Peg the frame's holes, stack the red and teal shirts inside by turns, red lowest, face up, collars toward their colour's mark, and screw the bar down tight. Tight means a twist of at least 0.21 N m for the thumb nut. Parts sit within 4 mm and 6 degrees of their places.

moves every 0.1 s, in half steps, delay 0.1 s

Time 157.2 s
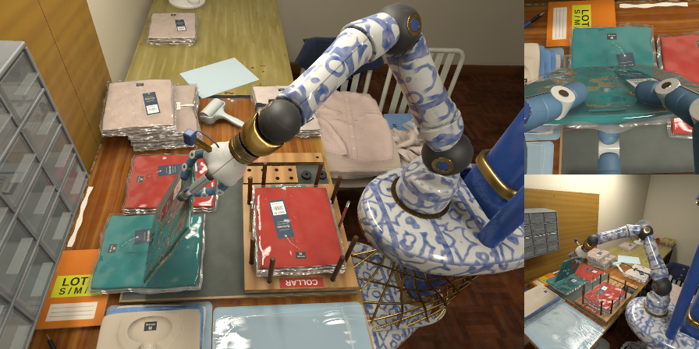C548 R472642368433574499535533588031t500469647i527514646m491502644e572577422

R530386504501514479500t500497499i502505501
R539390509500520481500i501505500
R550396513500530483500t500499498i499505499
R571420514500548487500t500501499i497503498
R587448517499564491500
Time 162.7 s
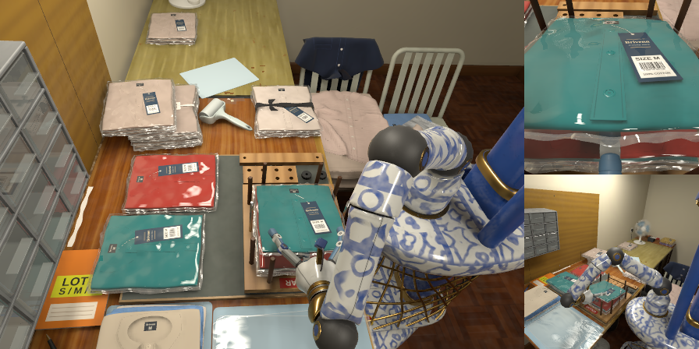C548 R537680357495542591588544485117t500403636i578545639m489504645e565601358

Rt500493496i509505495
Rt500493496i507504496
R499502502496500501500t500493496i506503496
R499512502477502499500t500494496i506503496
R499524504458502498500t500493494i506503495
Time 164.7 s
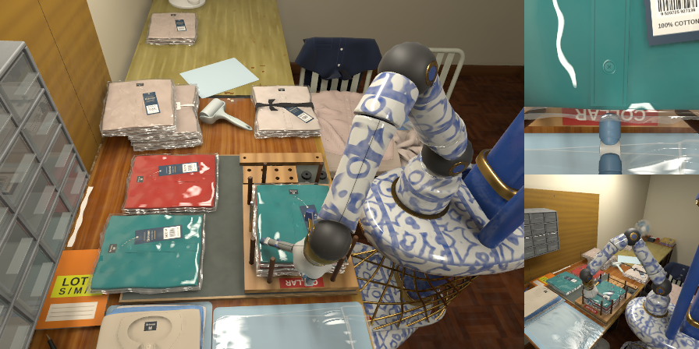C548 R537691351498596529589515457141t500388626i598556627m490504645e569580387

R499454502483500500500
R499442510482500498500
R498444512482500498500
R498466506
R499488502
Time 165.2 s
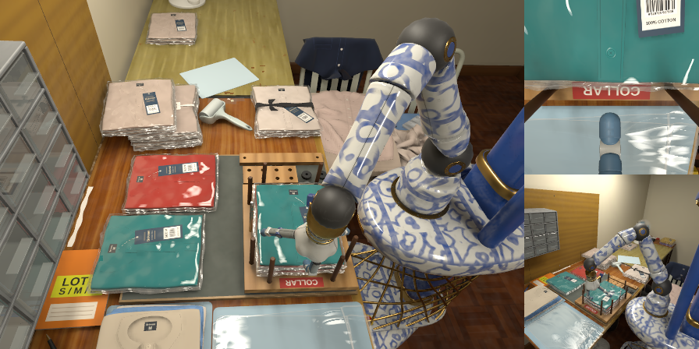C548 R537680350498599516589509455141t500388626i598556627m490504645e577572395

hold
hold
R499454502
R492412510500494500500
R468424544500474500500
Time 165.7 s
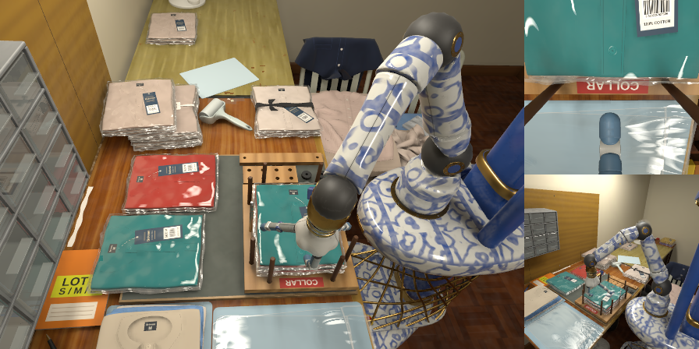C548 R536675351498599514589508455141t500388626i598556627m490504645e580571397

R437460578501456498500
R420486597501446498500e494502553
R418496603500440500500
R417500605500440500500
R417502605502440501500
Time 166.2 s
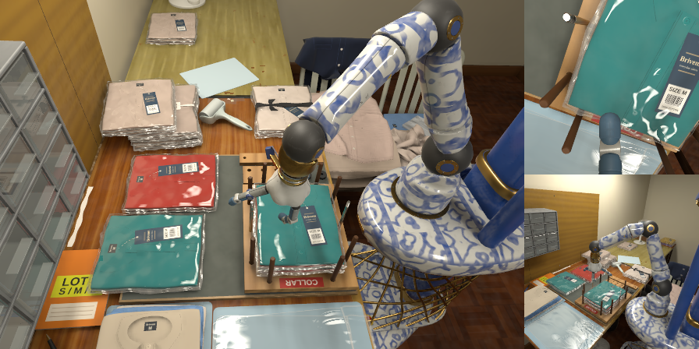C548 R520664371493599512600507494141t500388626i598556627m490504645e583569409

R417502605502440501500
R418502603501440503500
R418502603501440503500
R417502605501440503500
R416502604500440500500
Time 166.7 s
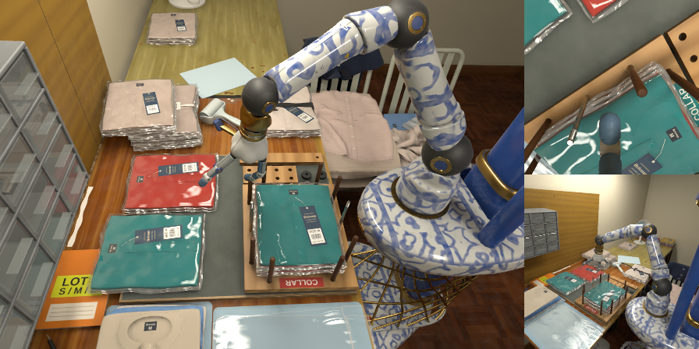C548 R496664403488599507584507554141t500388626i598556627m490504645e577576426

R416504602500440500500
R421516595501444503500
R430532586501450503500
R452562560501466503500
R476588528501482503500
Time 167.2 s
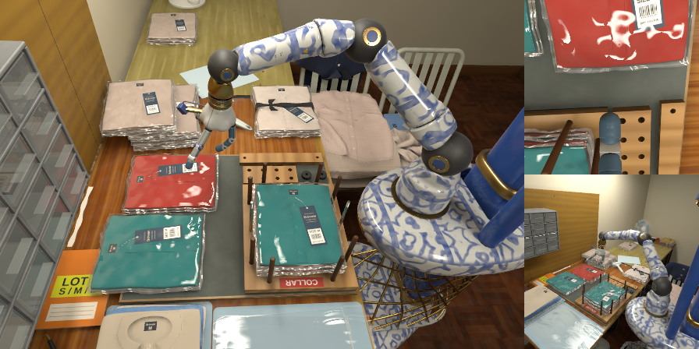C548 R476669429486599500547507588141t500388626i598556627m490504645e565594441

R491598508
R498594499
R501558498
hold
R501500498
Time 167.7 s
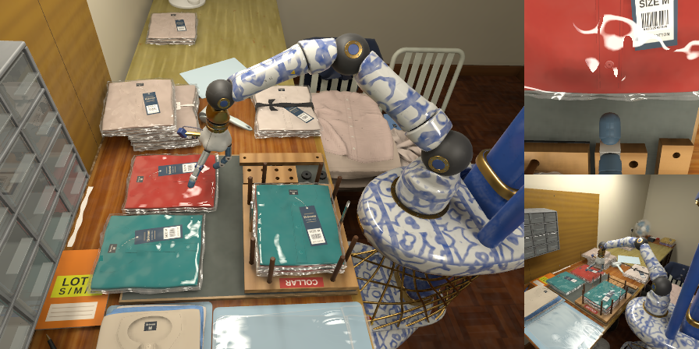C548 R474690431486599500543507590141t500388626i598556627m490504645e560605445

hold
hold
hold
Rm497504502
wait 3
Rm499500500
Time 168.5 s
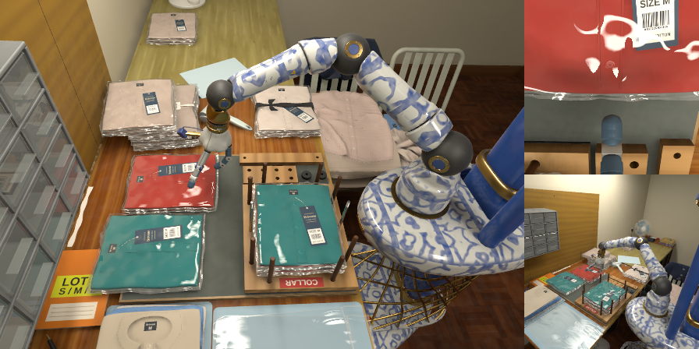C548 R474690431485599500543507590142t500388626i598556627m487508647e560605445

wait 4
Re499510510
R502500501e500526525
Re501538534
Re500548536
Re499552534
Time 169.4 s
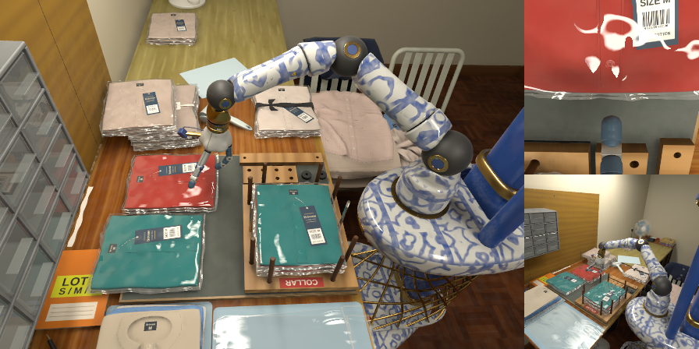C548 R474690431485599500543507590142t500388626i598556627m487508646e560609450

Re498558531
Re497544520
hold
R500500500
hold
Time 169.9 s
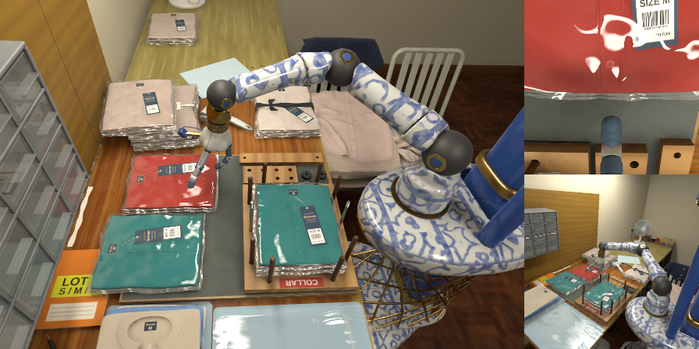C548 R474690431485599500543507590142t500388626i598556627m487508646e560621456

hold
R504528499502498488500
R506556500501498477500
R505566498502498475500
R507560498503498478500
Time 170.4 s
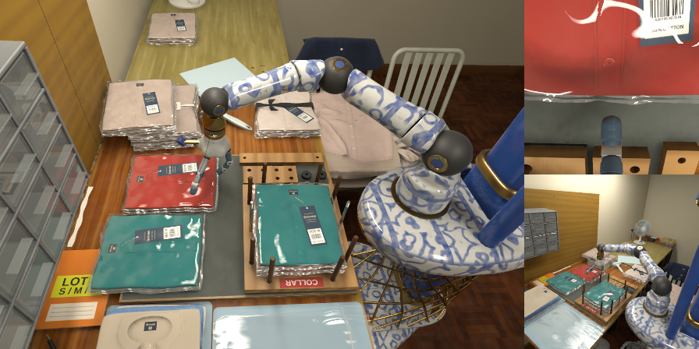C548 R475696431494600500542503591142t500388626i598556627m487508646e557624453

R505546498503498486500
R501530498
R500514500
R501506503t500502501i498499502
R508504509t500504502i495498504
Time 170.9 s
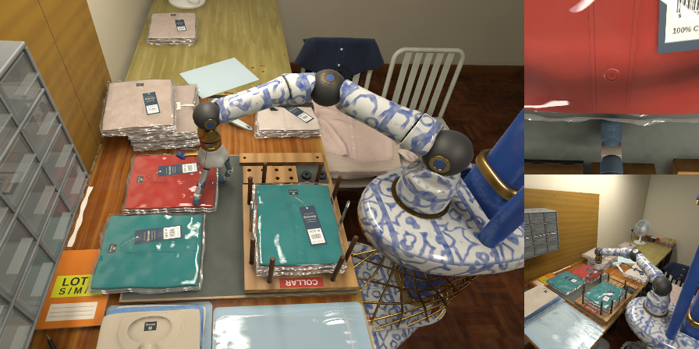C548 R476707431504600501541497591142t500387626i599557626m487508646e552631449

R515504518501502498500t500505503
R519504524t500506503i494498505
R521504524
R521506524499502497500t500503502i497499502
R521506524499504497500
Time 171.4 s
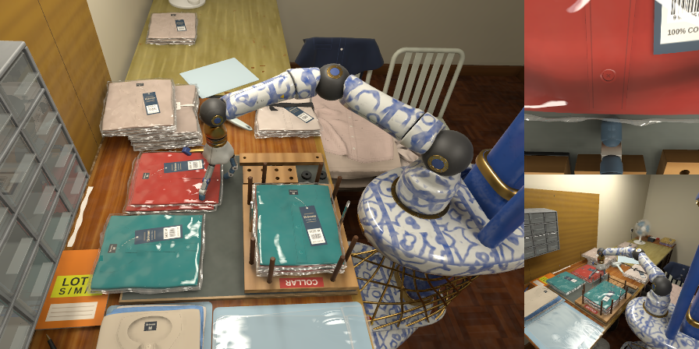C548 R480706435503600501542497591141t500391627i596556628m487508646e555630453

R519506524
R520506522499504496500
R514506513
R506506506
hold
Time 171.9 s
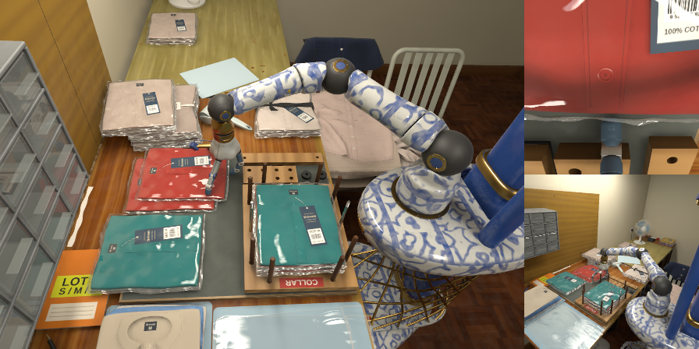C548 R484706440503600502544497590140t500391627i595554629m487508646e559628458

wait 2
R503506503497500497500
R504506506487498502500
R506504506474496508500t500497499i503503497
R506504506467496516500t500495498i504504495
R504504508466498520500i504504495e555536557
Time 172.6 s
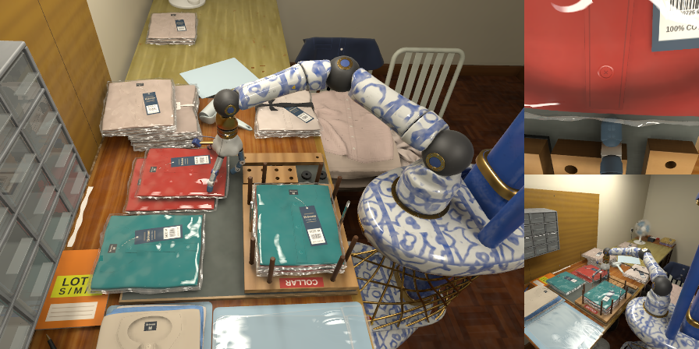C548 R485706440497600491541509591142t500390627i598557626m487508646e563629462

R504500506465500522500t500498499i502502497
R503500503467502522500t500501500i501501499
R496500501469508521500t500502501i498499502
R489500494472516520500i495498505
R482500490479526518500
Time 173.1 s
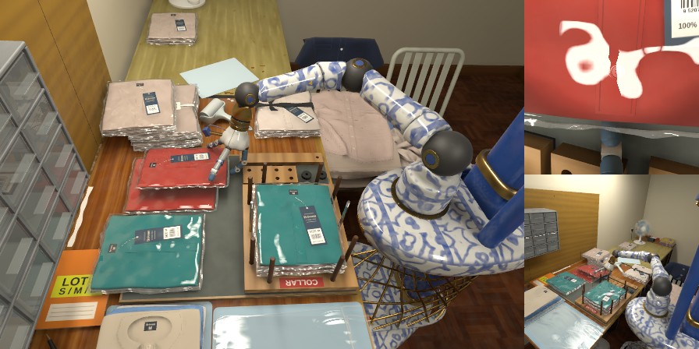C548 R484706440474591467538541583142t500388626i601558623m487508646e578637475

R478498484483530518500i494497506
R480496485480530521500i494497506
R483494488475526523500i494497506
R490490492473518524500i493497506
R493486496473512524500e547560518
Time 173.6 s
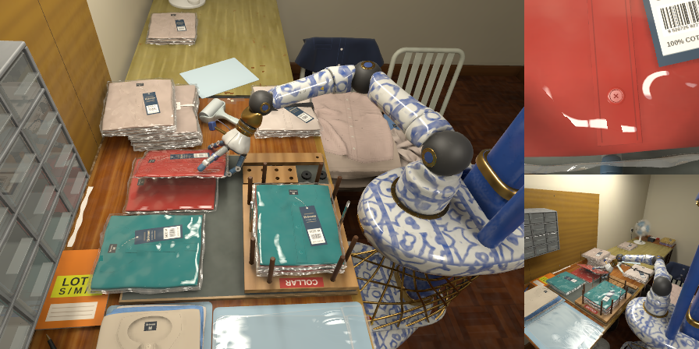C548 R478704437448577462546562564142t500388626i599556626m487508646e587642480

R497490497480508516500i493498505e534548512
Ri495499503
Ri498501501
Ri502504498
Ri503505496
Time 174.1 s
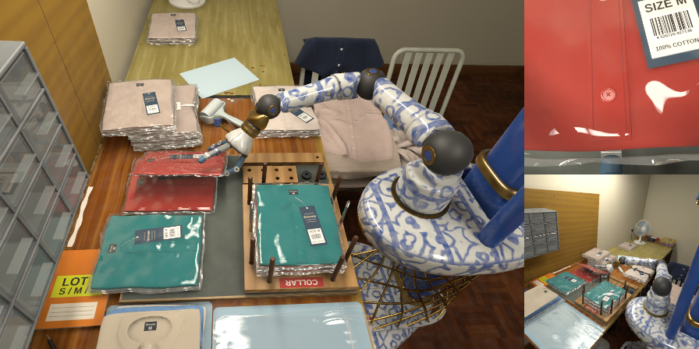C548 R477702437439567458542572555142t500388626i595555629m487508646e593649483

R501498496508498501500i503505495
R500494494525498502500i500502499
R501490492537498504500i501501498
R501490492540498505500i502499498
R501490492540498505500i502498499m501499500e477430481
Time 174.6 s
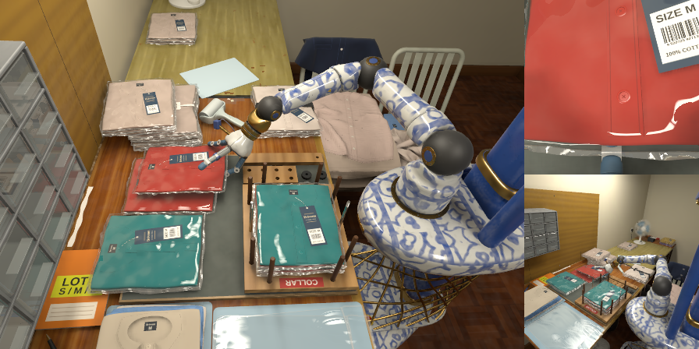C548 R477701436438573471539560569142t500388626i597558626m486508647e591639482

R501492490540498505500i504499497e476446479
R501484492538498511500i504501496m502499500e486466487
R501472492535496521500i502502497m502499500
R499462496525498532500
R497454497509500541500m502499499
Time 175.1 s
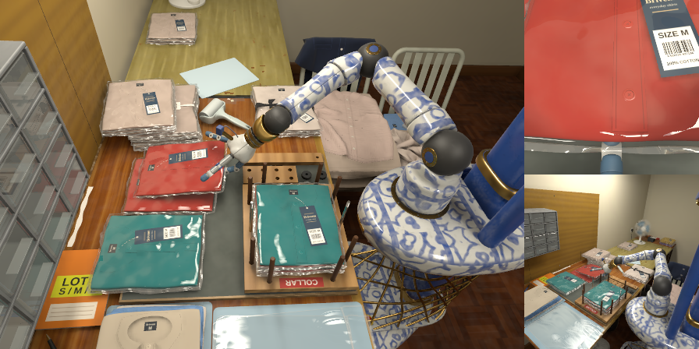C548 R477696435429571495532537587142t500388626i598556627m487508647e586626478

R496460499501500534500i502501497m501499498
R497480501498500518500
Rm499500498
Ri504502496
Rt500501501m499500499
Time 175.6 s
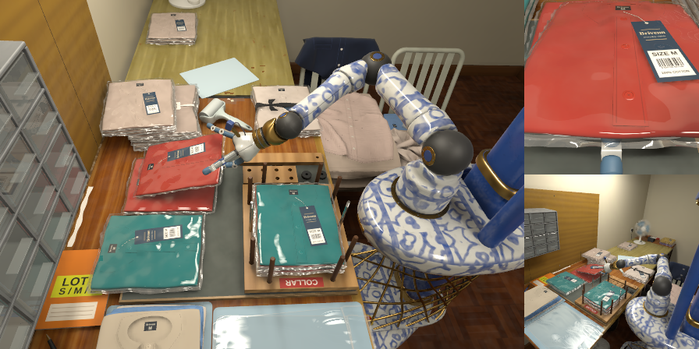C548 R476690434417556496524541588142t500388626i596555629m487507646e592635482

Rt500512510i496498504
Rt500525518i486492513m501499500
Rt500521514m503499500
Rt500527514i482490514m504498501
Rt500530511i481489512m505498501
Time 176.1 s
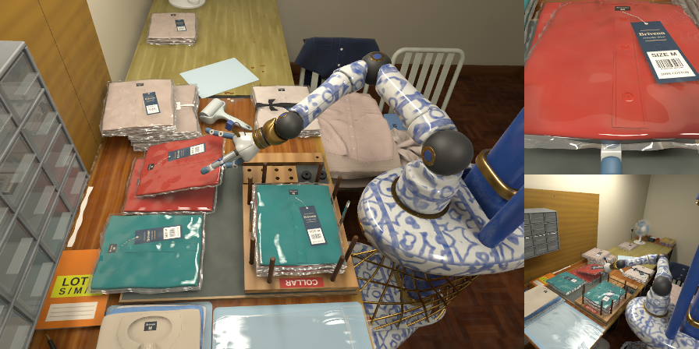C548 R476690434417556496524542588118t500411643i584548640m486507646e592635482

Rt500527508m505498500
Rt500518503i491495504
Rt500511500i495497502m502500497
Rt500511498i496498501m498501497
Rt500513498i493496502m493503499
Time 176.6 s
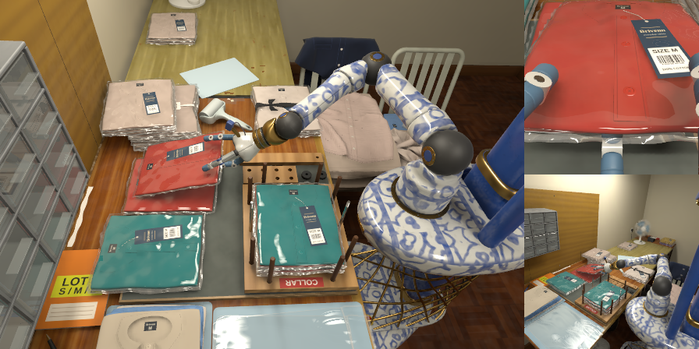C548 R476690434417556496524542588078t500445652i565537651m491506645e592635482

Rt500514497i493496502m491503499
Rt500513496i493496501m492503500
Ri494496501m496501501
R500496500501500503500i494497500m502498502
R496486499500500513500i493496500m509495501
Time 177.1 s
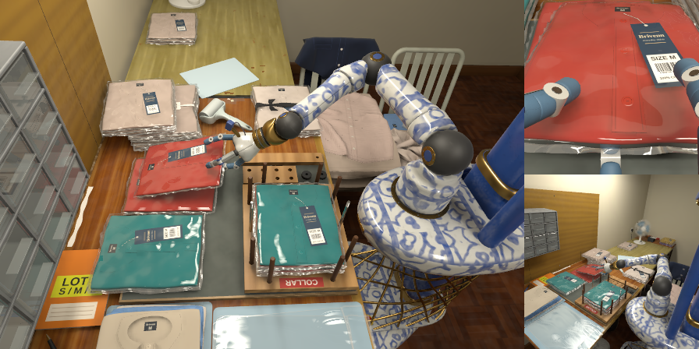C548 R476690434417556496524541588066t500464647i555532653m480510645e592635482

R494480498499500521500i494496500m510496501
R498488499499500515500i493496499m511497500
R500496500i493496499m512496498
Ri494497499m510497496
Ri493496498m503499496
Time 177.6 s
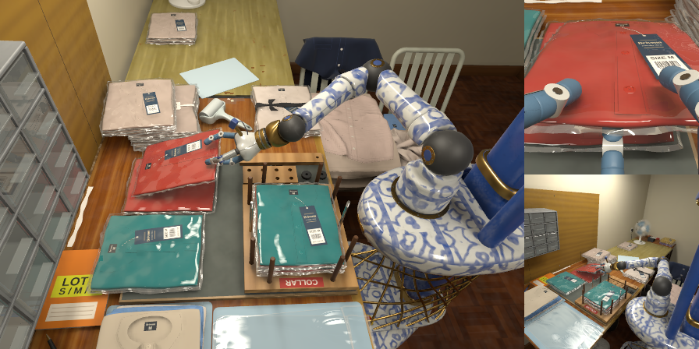C548 R475687434412547496520544588048t500464647i544525652m493506647e595641484

Ri497498497m491503499
R500500500t500501499i494497497m490502499
Ri493496497m489501499
Ri492496497m490502499
Rt500499500m494501500
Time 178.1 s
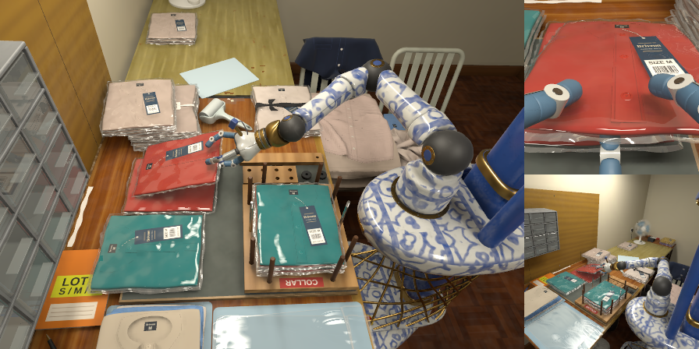C548 R475687434412547496520544588047t500465646i535520648m483508645e595642484

Rm502500502
Rm511499502
Rm512501501
Rm513501500
Rm514497497
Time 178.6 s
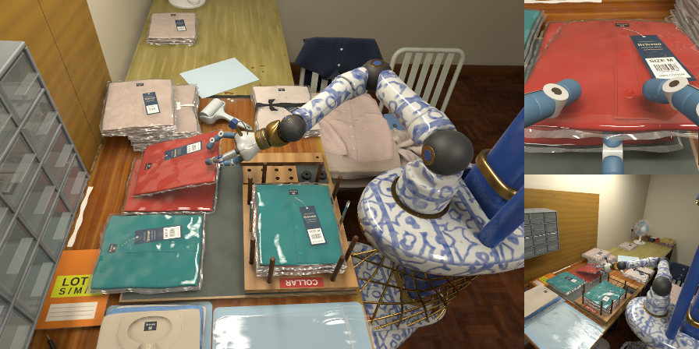C548 R475687434412547496520544588043t500464646i531518647m487510647e595642484

Rm511494496
Rm504491494
Rm492493498
Rt500506501i494497500m506488492
Rt500511501i493496500m515486487
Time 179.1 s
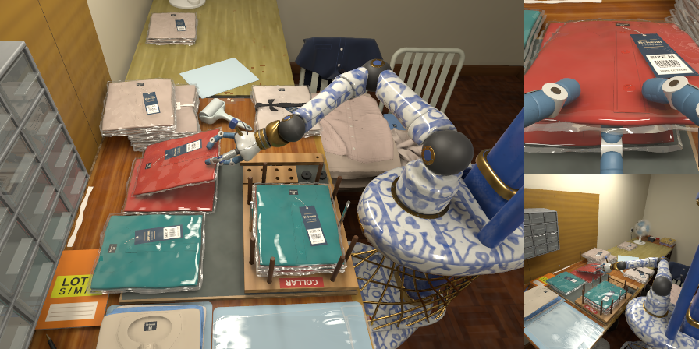C548 R475687434412547496520544588038t500464646i531518647m491503644e595642484

Ri495497500m516490487
Rt500511499i495498500
Rt500512496i494499499
Rt500511494i493500498
Rt500510492i492501497
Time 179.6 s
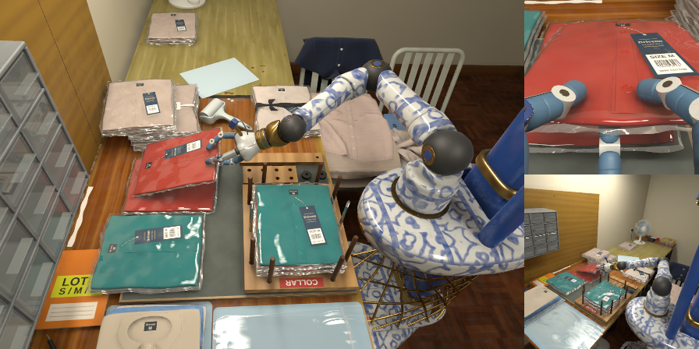C548 R475687434412547496519544588031t500469648i529515647m493502643e595642484

Rt500508492i492503496
Ri492504497
hold
hold
R500454500501500490500e496432494
R501410503501500479500e493360478
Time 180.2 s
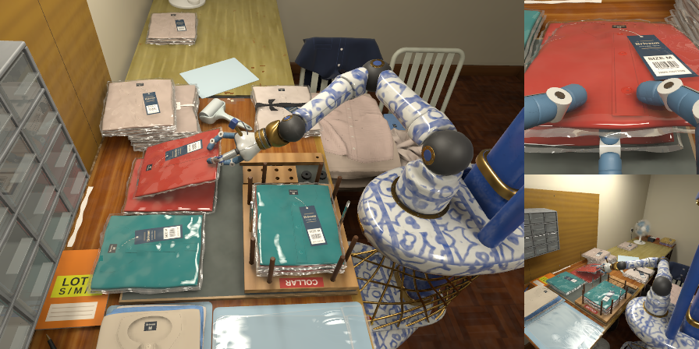C548 R475687434412547496520544588030t500470642i528515645m494502641e595642484

R503392499503500473500e493328458
R501390498503500473500e500342445
R501390498500500475500e505374442
R502392501500500475500e504412453
R503392499500500475500t500498506i500501502e495446465
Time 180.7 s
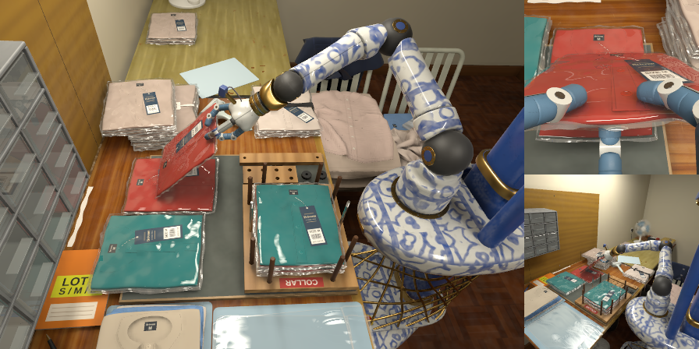C548 R476663435423563498528538588029t500470642i528515646m495501640e594604473

R504392495500498477500t500503506e487466470
R511392491501496477500t500507505i499503503e484474471
R518392489501492479500t500506504i495505502
R528392486502488482500t500506501i492507500
R534392480502484482500t500504496i489507496
